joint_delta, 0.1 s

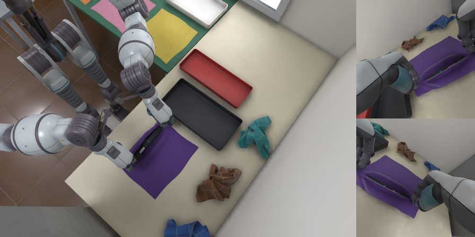R joints 9 30 -27 123 6 -79 38, 510 -153 62, -1 0 -100, 100 0 -1, 0, tips 21 57 150, 31 67 154, 6 66 152. L joints 14 22 -36 120 -2 -84 42, 512 57 62, 0 -1 -100, -100 0 0, 0, tips 21 -53 151, 29 -69 154, 6 -67 152. Torso joints 568. Base. Camera 784 -165 1047, -21 27 -94, 78 63 0

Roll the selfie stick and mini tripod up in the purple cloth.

R501499499498499501500501t504515493i499486494m501497499 L501500500499501500500500t503482492i500515494m500504498 B500500500
